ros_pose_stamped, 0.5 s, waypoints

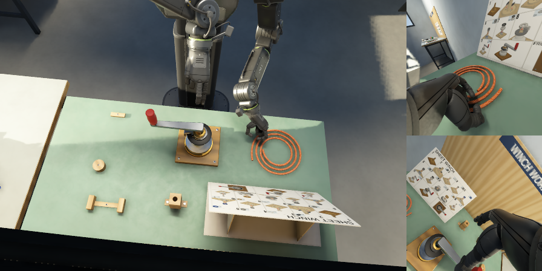R 385 43 1153, 0 -7 -100, 99 10 -1, 81, tips 13 -10 103, 20 89 104, 6 89 105, -8 33 56, -18 32 51. L 378 271 817, 44 -13 -89, -29 -96 0, 9, tips 14 -24 90, 15 -55 91, 6 -37 62, -9 -33 55, -18 -33 50. Camera 840 64 1819, -41 0 -91, -9 100 4
right_pose: {position: {x: 0.3854, y: 0.0432, z: 1.1533}, orientation: {x: 0.670, y: 0.742, z: -0.027, w: 0.024}}
right_gripper: {position: 0.0806}
right_thumb: {thumb_x: 0.0126, thumb_y: -0.0103, thumb_z: 0.1033}
right_index: {index_x: 0.0202, index_y: 0.0895, index_z: 0.1042}
right_middle: {middle_x: 0.0056, middle_y: 0.0893, middle_z: 0.1052}
right_ring: {ring_x: -0.0082, ring_y: 0.0332, ring_z: 0.0561}
right_little: {little_x: -0.0178, little_y: 0.0322, little_z: 0.0505}
left_pose: {position: {x: 0.3776, y: 0.2709, z: 0.8172}, orientation: {x: 0.961, y: -0.142, z: 0.233, w: 0.034}}
left_gripper: {position: 0.0088}
left_thumb: {thumb_x: 0.0144, thumb_y: -0.0243, thumb_z: 0.0902}
left_index: {index_x: 0.0150, index_y: -0.0545, index_z: 0.0912}
left_middle: {middle_x: 0.0055, middle_y: -0.0368, middle_z: 0.0620}
left_ring: {ring_x: -0.0088, ring_y: -0.0335, ring_z: 0.0554}
left_little: {little_x: -0.0177, little_y: -0.0327, little_z: 0.0500}

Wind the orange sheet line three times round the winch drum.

right_thumb: {thumb_x: 0.0126, thumb_y: -0.0104, thumb_z: 0.1034}
right_index: {index_x: 0.0202, index_y: 0.0894, index_z: 0.1043}
right_middle: {middle_x: 0.0057, middle_y: 0.0895, middle_z: 0.1052}
right_ring: {ring_x: -0.0082, ring_y: 0.0332, ring_z: 0.0559}
right_little: {little_x: -0.0177, little_y: 0.0322, little_z: 0.0504}
left_pose: {position: {x: 0.3914, y: 0.2689, z: 0.7779}, orientation: {x: 0.961, y: -0.142, z: 0.233, w: 0.034}}
left_gripper: {position: 0.0096}
left_thumb: {thumb_x: 0.0143, thumb_y: -0.0242, thumb_z: 0.0896}
left_index: {index_x: 0.0150, index_y: -0.0546, index_z: 0.0912}
left_middle: {middle_x: 0.0055, middle_y: -0.0368, middle_z: 0.0615}
left_ring: {ring_x: -0.0090, ring_y: -0.0335, ring_z: 0.0554}
left_little: {little_x: -0.0172, little_y: -0.0327, little_z: 0.0501}
